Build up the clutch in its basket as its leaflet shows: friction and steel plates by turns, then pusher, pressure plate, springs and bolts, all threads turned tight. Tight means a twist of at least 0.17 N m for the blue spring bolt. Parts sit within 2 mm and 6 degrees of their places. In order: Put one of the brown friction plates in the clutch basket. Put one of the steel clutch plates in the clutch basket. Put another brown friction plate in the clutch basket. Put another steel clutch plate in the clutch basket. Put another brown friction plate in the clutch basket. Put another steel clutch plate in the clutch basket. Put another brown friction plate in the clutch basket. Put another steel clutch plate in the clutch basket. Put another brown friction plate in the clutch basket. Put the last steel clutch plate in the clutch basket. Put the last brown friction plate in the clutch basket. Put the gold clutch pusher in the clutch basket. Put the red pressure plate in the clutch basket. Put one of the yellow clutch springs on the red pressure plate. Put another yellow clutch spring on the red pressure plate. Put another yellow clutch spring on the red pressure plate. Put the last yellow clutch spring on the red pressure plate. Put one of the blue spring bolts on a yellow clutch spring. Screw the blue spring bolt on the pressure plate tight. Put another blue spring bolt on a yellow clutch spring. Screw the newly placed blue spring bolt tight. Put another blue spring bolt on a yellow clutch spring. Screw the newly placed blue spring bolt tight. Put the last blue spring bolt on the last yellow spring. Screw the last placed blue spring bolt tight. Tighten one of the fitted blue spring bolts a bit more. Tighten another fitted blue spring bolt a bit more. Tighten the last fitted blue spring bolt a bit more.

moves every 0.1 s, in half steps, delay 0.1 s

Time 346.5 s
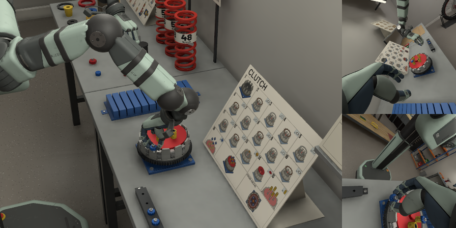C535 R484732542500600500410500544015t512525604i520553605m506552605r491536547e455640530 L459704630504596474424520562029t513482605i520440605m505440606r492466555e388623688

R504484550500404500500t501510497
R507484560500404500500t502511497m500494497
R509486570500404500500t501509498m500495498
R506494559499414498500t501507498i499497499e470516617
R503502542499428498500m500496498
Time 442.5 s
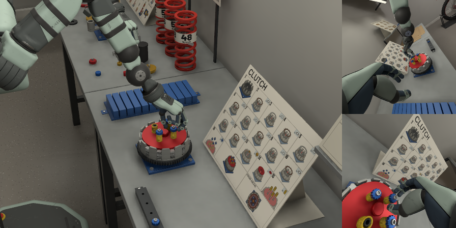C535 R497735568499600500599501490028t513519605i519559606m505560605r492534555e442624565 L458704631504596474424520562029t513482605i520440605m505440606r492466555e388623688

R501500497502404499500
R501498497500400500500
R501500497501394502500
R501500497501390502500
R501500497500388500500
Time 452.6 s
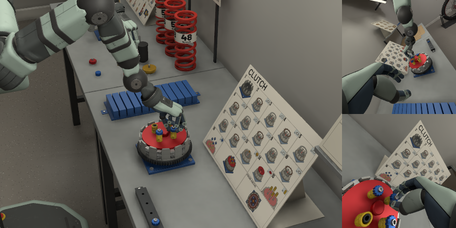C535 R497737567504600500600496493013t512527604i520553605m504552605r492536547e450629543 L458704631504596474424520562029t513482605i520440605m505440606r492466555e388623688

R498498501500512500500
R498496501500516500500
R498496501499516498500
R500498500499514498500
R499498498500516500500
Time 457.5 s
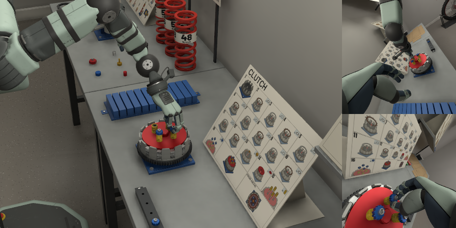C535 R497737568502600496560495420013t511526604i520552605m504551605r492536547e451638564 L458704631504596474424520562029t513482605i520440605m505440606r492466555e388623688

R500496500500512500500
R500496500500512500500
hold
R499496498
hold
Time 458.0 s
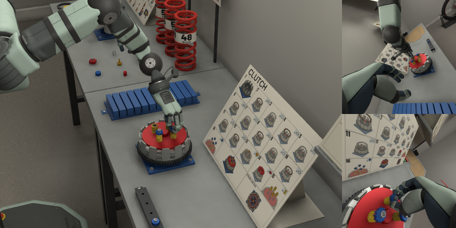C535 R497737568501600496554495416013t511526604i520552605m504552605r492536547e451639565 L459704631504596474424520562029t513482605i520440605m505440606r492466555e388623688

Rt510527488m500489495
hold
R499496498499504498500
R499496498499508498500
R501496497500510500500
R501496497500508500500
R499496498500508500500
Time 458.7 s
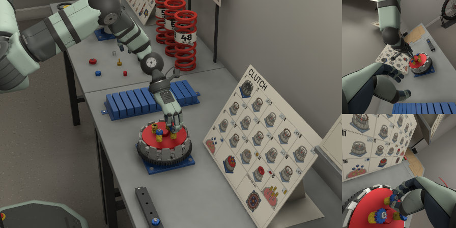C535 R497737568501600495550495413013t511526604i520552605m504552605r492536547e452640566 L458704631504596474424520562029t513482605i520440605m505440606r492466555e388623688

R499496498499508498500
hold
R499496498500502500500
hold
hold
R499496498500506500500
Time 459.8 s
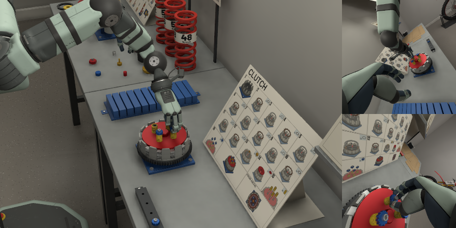C535 R497737568501600495539495408014t511526604i519552605m504552605r492536547e452642568 L459704631504596474424520562029t513482605i520440605m505440606r492466555e388623688

hold
hold
R499496498500506500500
R499496498500510500500
R499496498499510498500
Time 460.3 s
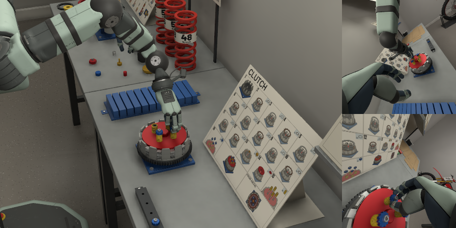C535 R497737568501600496535496406014t511526604i519552605m504552605r492536547e452643568 L458704631504596474424520562029t513482605i520440605m505440606r492466555e388623688

R499496498499510498500e495508518
R495498498498510501500t500523490m500488494
R491502504501508502500t493508497i500493498m500491496
Rt493508497i500492497
Rt494509496m501491496
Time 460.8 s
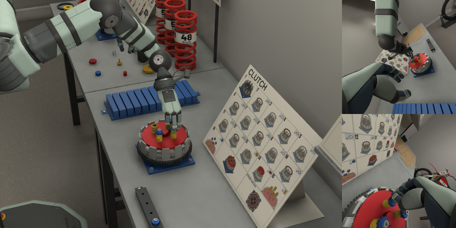C535 R498736567502600494526494404000t522542599i518547604m504548603r492536547e451644570 L458704630504596474425520562029t513482605i520440605m505440606r492466555e388623688

Rt494508496i500492496m501492496
R496504506t494505498i500493497m500494497
Rt495503498
Rt494497501i500497499m500498499r500500502
Rt492486505i500505501m500506501r500498505
Rt492478506i501511501m501511502r500498507
Rt492476506m500512502r500499505
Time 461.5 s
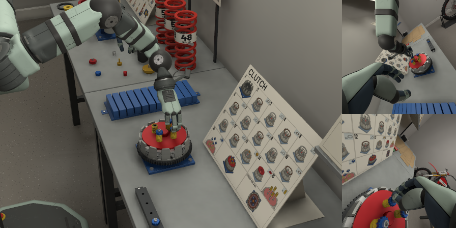C535 R498736567502600494526494404000t521542599i519549604m505549604r492535549e451644570 L459704631504596474424520562029t513482605i520440605m505440606r492466555e388623688

Rt492475504m500507500r500500504
Rt492476503i500503500m500503500r500500502
Rt493478502
Rt499495500
Rt502505500
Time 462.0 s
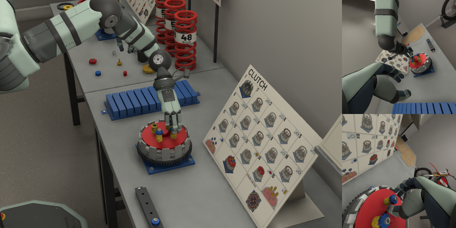C535 R498737568501600495526495404034t510513605i520559605m505560605r492534555e451644571 L458704631504596474424520562029t513482605i520440605m505440606r492466555e388623688

Rt503507500
hold
hold
hold
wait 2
R498500496
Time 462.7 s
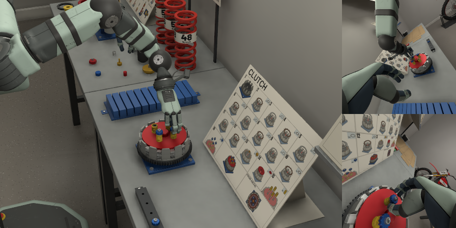C535 R498737568501600495526495404028t513519604i520560605m505560605r492534555e451644570 L459704631504596474424520562029t513482605i520440605m505440606r492466555e387623688

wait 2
R497500499
hold
R497490499500490500500
R497472499500472500500
R497452488501454502500t500499500i500501500m500501500
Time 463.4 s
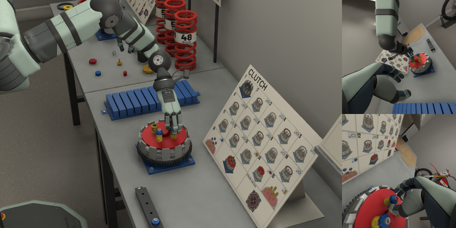C535 R498736568501600495529495405028t513519604i520560605m505560605r492534555e451643570 L459704631504596474424520562029t513482605i520440605m505440606r492466555e388623688

R495434469503442501500
R492424451503436501500
R488420438503430501500
R485430426501426502500
R483448411502424504500
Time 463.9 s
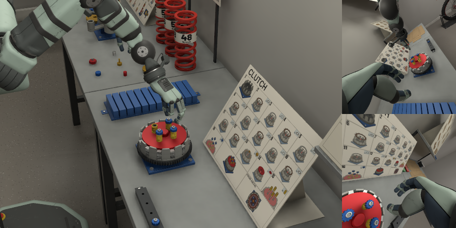C535 R496718558503600497576496435030t513518604i520561605m505561605r492534555e442620549 L458704631504596474425520562029t513482605i520440605m505440606r492466555e388623688

R482470408502424504500e434478326
R482490408502424504500e429496350
R482504408501426502500e429508382
R481514406501424502500e444514415
R482524403501422502500e471518449
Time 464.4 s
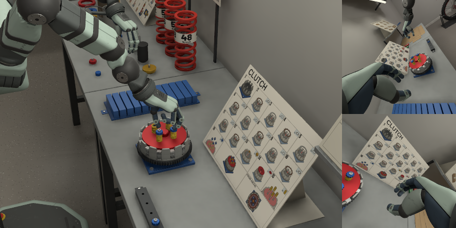C535 R492711533501600501600499501030t513518604i520561605m505561605r492534555e423613508 L459704630504596474425520562029t513482605i520440605m505440606r492466555e388623688

R482536403500420500500e510528472
R484548407500418500500e546544485
R486562417500420500500e566566480
R486574428500424500500e560590463
R487582440500424500500
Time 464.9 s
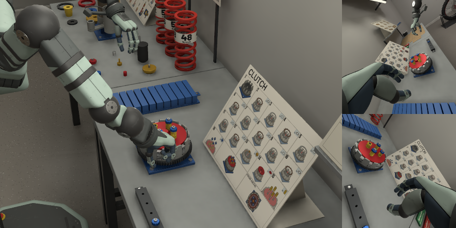C535 R488723507500600501571499570030t513518604i520561605m505561605r492534555e428624499 L459704631504596474424520562029t513482605i520440605m505440606r492466555e388623688

R487584451500428500500
R489572464498444501500
R492556475498462501500
R494544487499482498500
R497534493
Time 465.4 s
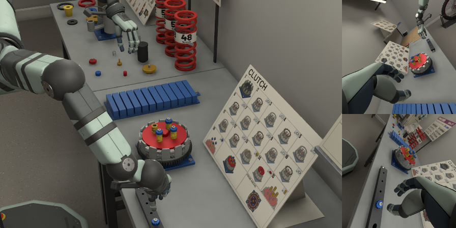C535 R486744494499600500520500598030t513518604i520561605m505561605r492534555e438650490 L459704630504596474424520562029t513482605i520440605m505440606r492466555e388623688

R497518497
hold
R499498503500500500500
hold
hold
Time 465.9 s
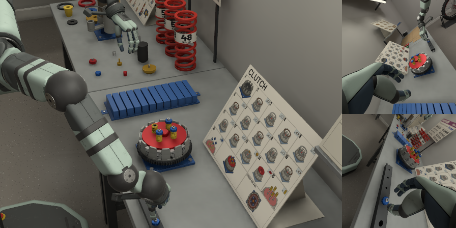C535 R486750493499600500518500598030t513518604i520561605m505561605r492534555e439655489 L459704630504596474424520562029t513482605i520440605m505440606r492466555e388623688

hold
hold
R497496503
R496496506
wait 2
R498496501
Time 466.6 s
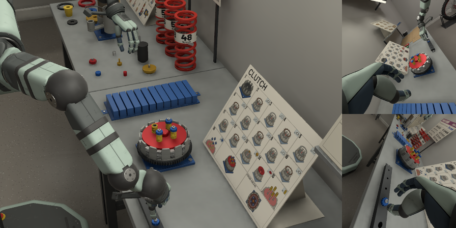C535 R486749494499600500519500598030t513518604i520561605m505561605r492534555e439655489 L459704630504596474424520562029t513482605i520440605m505440606r492466555e388623688

hold
R497504499
R496516500
R496526500
R497530499
R497530499
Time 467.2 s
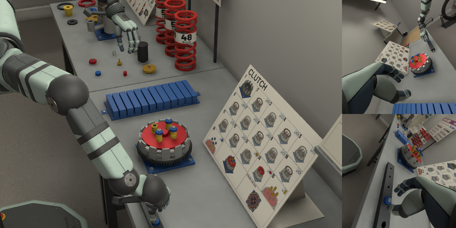C535 R486755493499600500519500598030t513518604i520561605m505561605r492534555e439659489 L459704630504596474424520562029t513482605i520440605m505440606r492466555e388623688

R496526502
R496516502t500503500i500497500m500496500
R496506502t500505500i500496500m500495500
Ri500496500m500495500
R498500501t500504500i500496500m500495500
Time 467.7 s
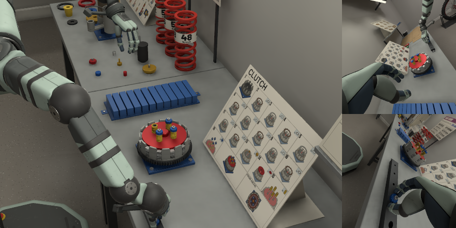C535 R486759493499600500519500598024t513521604i520558605m505557605r492534555e440663489 L459704630504596474424520562029t513482605i520440605m505440606r492466555e388623688

Rt500504500i500496500m500495500
Rt500504500i500496500
R496500502t500503499i500499500m500499499
Rt500508497i499498499m500497498r500500498
Rt501513496i499495498m500495497
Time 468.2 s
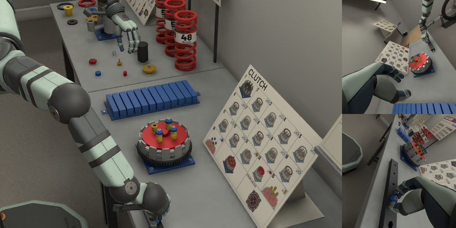C535 R486759493499600500519500598018t513523605i520554605m505553605r492534555e440663489 L459704630504596474424520562029t513482605i520440605m505440606r492466555e388623688

Rm500495498r500500497
hold
Rr500500498
Rr500500498
R496494502r500500498
R496486500
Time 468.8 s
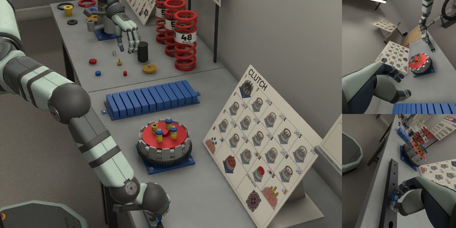C535 R485759493499600500519500598016t513525604i520554605m505553605r492534551e440663489 L459704630504596474424520562029t513482605i520440605m505440606r492466555e388623688

R498478501r500500498
R499476503
R499472503
R499464503r500501498
R497458508500496500500
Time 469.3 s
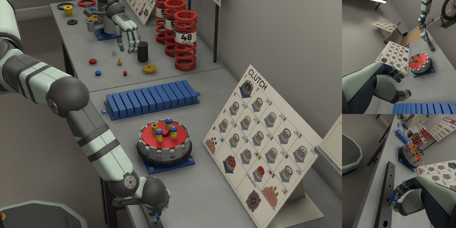C535 R486752493499600500519500598016t513525604i520554605m505553605r492534549e439657489 L459704630504596474424520562029t513482605i520440605m505440606r492466555e388623688

R497452514500488500500
R496448532500468500500
R497448558500444500500r500501499
R497452578500432500500
R495456589500432500500
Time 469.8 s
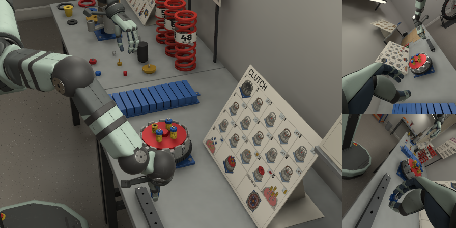C535 R485739505500600500480500598016t513525604i520554605m505553605r492536547e444647499 L459704630504596474424520562029t513482605i520440605m505440606r492466555e388623688

R494460592501426502500
R495466589501414502500
R496472591502410499500
R496474596502410499500
R495476598500410500500
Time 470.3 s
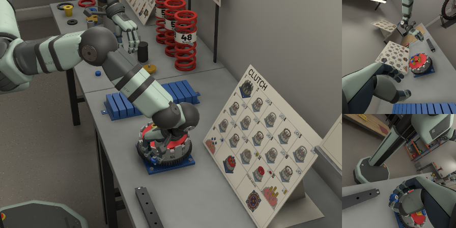C535 R485731528500600500420500560015t513525604i520554605m505553605r492536547e453643518 L459704630504596474424520562029t513482605i520440605m505440606r492466555e388623688

R494476596500410500500
R493480595500412500500
R494484592500414500500
R494490592501418502500e484508614
R493498595501426502500
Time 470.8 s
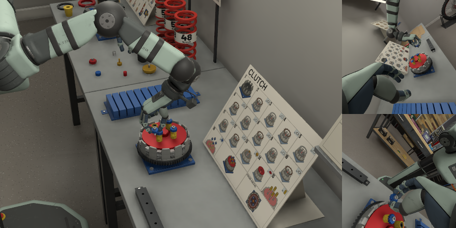C535 R484726554500600500402500479016t513525604i520554605m505553605r492536547e456642553 L459704631504596474424520562029t513482605i520440605m505440606r492466555e388623688

R493506586500434500500
R495512565501440497500
R497518543502456499500
R497522528500480500500
R497520514
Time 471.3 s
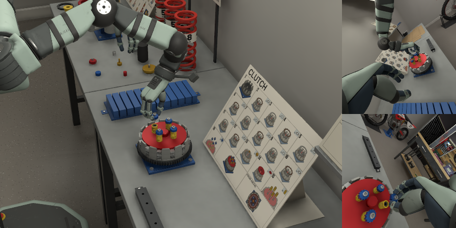C535 R483729573499600500427499431015t513525604i520554605m505553605r492536547e448647578 L458704631504596474424520562029t513482605i520440605m505440606r492466555e388623688

hold
hold
hold
hold
hold
